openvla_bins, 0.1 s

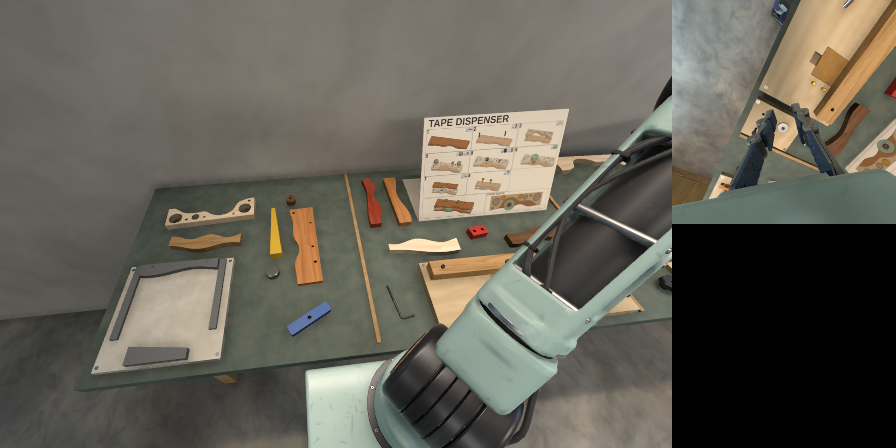R 601 114 630, -1 62 78, -78 -50 39, 30. Base. Camera 681, 0 -62 -78

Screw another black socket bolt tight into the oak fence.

143 131 127 128 109 104 55 128 128 128
